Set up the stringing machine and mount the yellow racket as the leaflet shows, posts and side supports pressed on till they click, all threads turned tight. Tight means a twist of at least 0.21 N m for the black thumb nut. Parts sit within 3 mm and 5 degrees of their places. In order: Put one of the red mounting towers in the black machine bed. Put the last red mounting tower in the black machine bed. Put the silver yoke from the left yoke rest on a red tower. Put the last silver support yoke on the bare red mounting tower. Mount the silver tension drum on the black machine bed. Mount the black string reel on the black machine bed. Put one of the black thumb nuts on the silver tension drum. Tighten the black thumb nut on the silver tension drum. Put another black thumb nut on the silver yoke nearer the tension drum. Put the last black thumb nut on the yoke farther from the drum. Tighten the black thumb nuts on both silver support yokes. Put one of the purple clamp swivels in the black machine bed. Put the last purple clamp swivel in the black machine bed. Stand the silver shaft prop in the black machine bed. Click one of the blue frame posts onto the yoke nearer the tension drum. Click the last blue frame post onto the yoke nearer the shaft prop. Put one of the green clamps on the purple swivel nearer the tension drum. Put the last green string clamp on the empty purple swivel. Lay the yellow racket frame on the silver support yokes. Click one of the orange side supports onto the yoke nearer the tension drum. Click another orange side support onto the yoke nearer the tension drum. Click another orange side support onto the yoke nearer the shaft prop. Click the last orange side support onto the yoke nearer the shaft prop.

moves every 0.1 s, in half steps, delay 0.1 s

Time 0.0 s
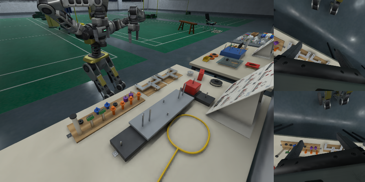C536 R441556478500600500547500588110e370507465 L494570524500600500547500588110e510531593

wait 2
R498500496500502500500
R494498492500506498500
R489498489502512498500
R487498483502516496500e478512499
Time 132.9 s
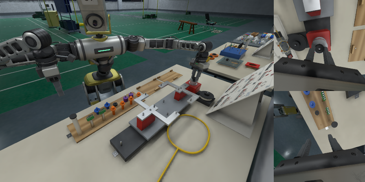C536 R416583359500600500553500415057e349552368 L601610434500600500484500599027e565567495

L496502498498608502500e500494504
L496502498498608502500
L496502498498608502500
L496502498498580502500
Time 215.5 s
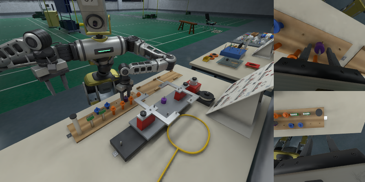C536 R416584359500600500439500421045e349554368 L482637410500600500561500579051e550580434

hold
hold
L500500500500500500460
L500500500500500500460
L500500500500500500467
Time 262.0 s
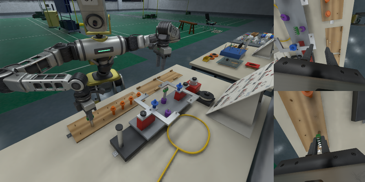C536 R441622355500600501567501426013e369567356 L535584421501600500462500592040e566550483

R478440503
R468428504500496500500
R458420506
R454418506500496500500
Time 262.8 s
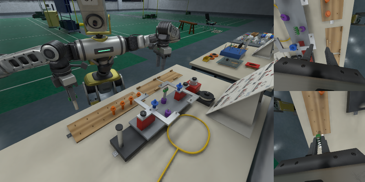C536 R425588357500600501572500430013e356555363 L535584421501600500462500592040e566550483

R458424504500496502500e475456523 L500500500
R464438504e479462521
R474454503500498500500e485474517
R486476501e491486511
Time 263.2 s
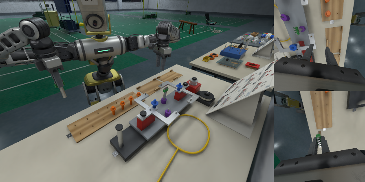C536 R417574359500600501573501432013e352548367 L535583421501600500462500592040e566550483

R496492500
hold
hold
B500500502
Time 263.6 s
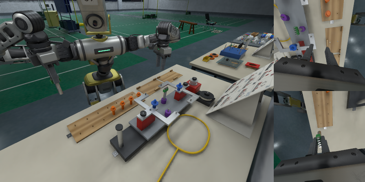C536 R415571359500600501573501432013e351546368 L535584421501600500462500592040e566550483

B499500508
B499500517
B498500527
R502500500 B497500535
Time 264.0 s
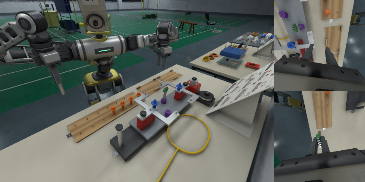C536 R419571358500600501576501435013e353546366 L537583425501600500458500591040e565550486

R502500500 L500500502 B496500543
B496500550
R502500500500498500500 B496500557
B495499563
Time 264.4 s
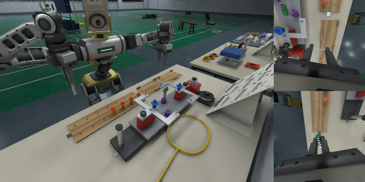C536 R434571358500600501584501446013e366546357 L540584441501600500446500584040e560550504

L500500502 B495499569
L500500502 B494500573
B494500576
B494500578
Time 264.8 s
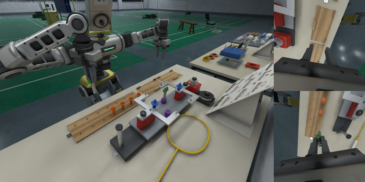C536 R455571362500600501594501467013e389546346 L541584466501600500429500570040e548550531

B494499579
B494499579
B494500578
B494500576
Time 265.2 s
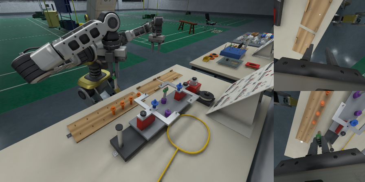C536 R478571372499600501600501491013e417546340 L536584494500600500414500551040e526551558

B494500573
B494499569
B495499565
B496500559
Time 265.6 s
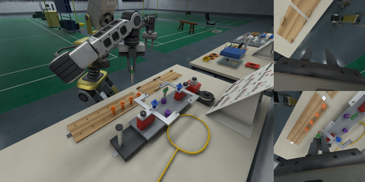C536 R498571387499600501599501516013e450546342 L524584519500600500404500528040e494551582

B496500552
B496500544
B497500537
B498500529
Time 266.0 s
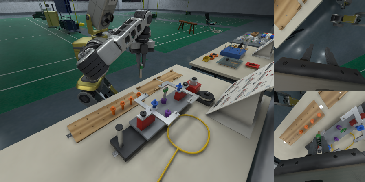C536 R506571397499600500596501528013e463546345 L515584531500600500401500515040e480551589

R500500498 L502500498 B499500520
B499500510
R498500498500502500500
hold
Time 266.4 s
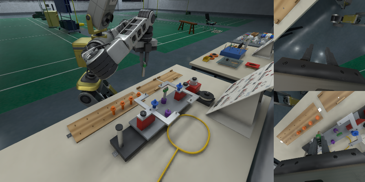C536 R509571400499600500594501533013e470546348 L511584536500600500401500510040e471550592

hold
hold
R517512483500516500500
R536524466500534500500
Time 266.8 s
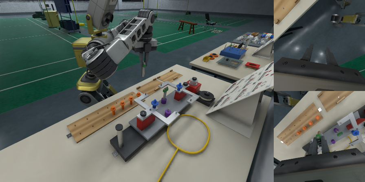C536 R510572399499600500596501528013e470547348 L511584536500600500401500510040e472550592

R550534453500546500500
R557540445500554498500
R561542441500558498500
R563544439498560498500
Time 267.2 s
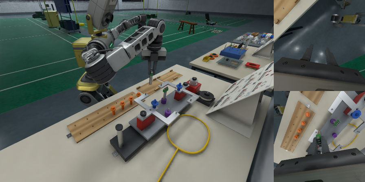C536 R521579389499600501600501494013e469550346 L511584536500600501401500510040e472550592

R563544439498560500500
R563544441500560500500
R563544441500558498500
R559544445498556498500e519502509
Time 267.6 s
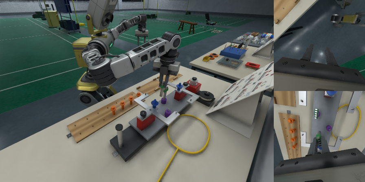C536 R534589375499600501587502450013e471553347 L511584536500600501401500510040e471550592

R544542460498544498500
R529536474498530498500
R513524489500516498500
R504510498
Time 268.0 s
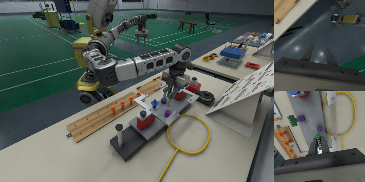C536 R543598367500600500568501427013e474554348 L511584535500600501401500510040e471550592

R500502500
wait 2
R500502500
R500506500
R500508500500502500500
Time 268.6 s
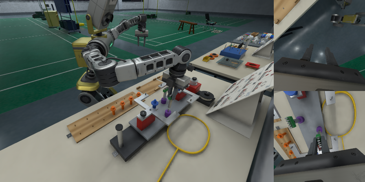C536 R543599367500600501568500426013e474555348 L511584536500600501401500510040e471550592

R500508500
R500508500
R498508500
R498508500
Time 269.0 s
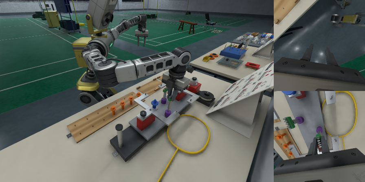C536 R543601367500600501567500426013e474556348 L511584536500600501401500510040e471550592

R500510500
R500510500
R500510500
R500510500
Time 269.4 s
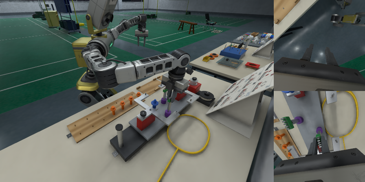C536 R543603367500600501567500426013e474556348 L511584536500600501401500510040e471550592

R500510500
R500508500
R500508500
R500510500
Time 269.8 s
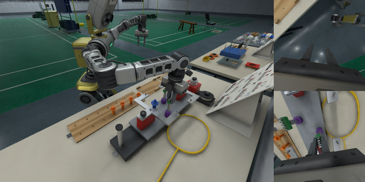C536 R543605367500600501567500426013e474557348 L511584535500600501401500510040e471550592

R500510500
R500506500
hold
hold
R500502500500500502521
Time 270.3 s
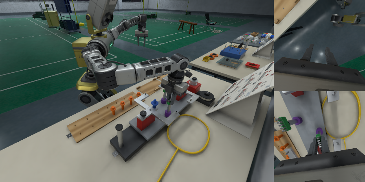C536 R543607367500600501567500426013e473557348 L511584536500600501401500510040e471550592

hold
hold
hold
R500486502
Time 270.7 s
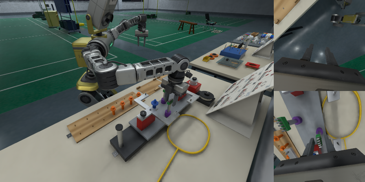C536 R543607367499600501567501426034e474557348 L511584536500600501401500510040e471550592

R500458500500504500500
R497446488500520500500
R492456470500544500500
R488476455502562502500
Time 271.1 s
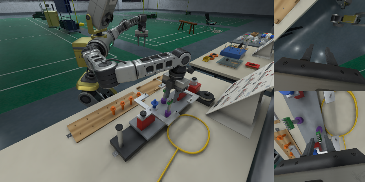C536 R542599365500600501558501419034e473555348 L511584536500600501401500510040e471550592

R483496445504566502500
R483510441504566502500
R483516441504566500500
R483518443502566500500
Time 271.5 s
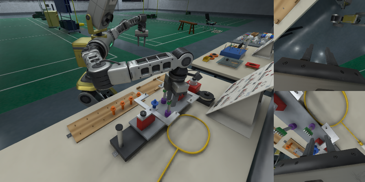C536 R539598353500600504511504401034e467557345 L511584535500600501401500510040e471550592

R485518441502568500500
R485518441504566500500
R485518441504566498500
R485516441502566498500
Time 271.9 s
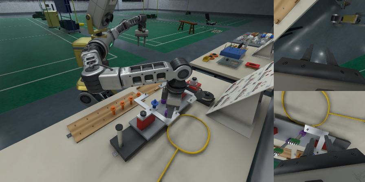C536 R535602342502600506466506406034e463558343 L511584536500600501401500510040e471550592

R485516443502566498500
R485518443502566498500
R483518439502566498500
R485518439502566496500
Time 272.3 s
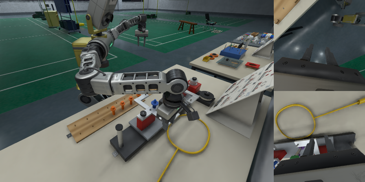C536 R531606327507600506420509440034e458560341 L511584536500600501401500510040e471550592

R485518441502566496500
R485518441500566496500
R485518439500566496500
R485522439500566496500e494496498 Le500502500
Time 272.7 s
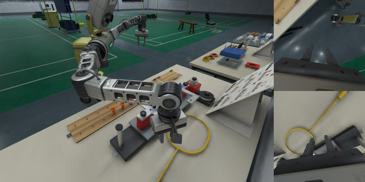C536 R528610315512599502403512481034e455561341 L511584536500600501401500510040e471550592

R485526443500566496500
R487532449498566496500
R488544455498566496500
R490550466498560496500
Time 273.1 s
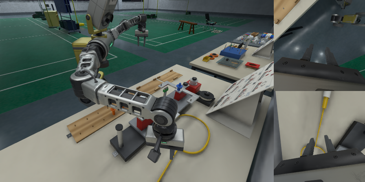C536 R525616302514599495406515532034e455561341 L511584536500600501401500510040e472550592

R495552480498548498500
R498540492498532498500
R500518498
R498504500500502500500
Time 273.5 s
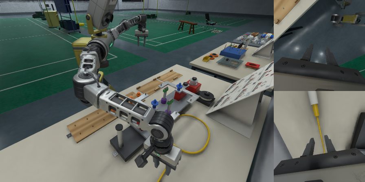C536 R523627297513598488425517564034e455564341 L511584535500600501401500510040e472550592

hold
hold
R506532500
R510562497
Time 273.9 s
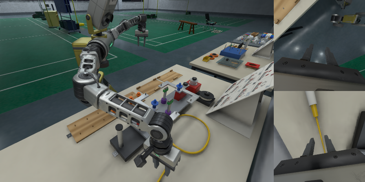C536 R524627297513598489425518564034e455564341 L511584536500600501401500510040e472550592

R508564498
R502548498
R500526500
R500508500
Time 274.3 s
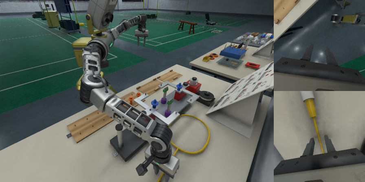C536 R525640297513599489425517564034e460567342 L511584535500600501401500510040e472550592

hold
hold
R500500500500500500466
hold
hold
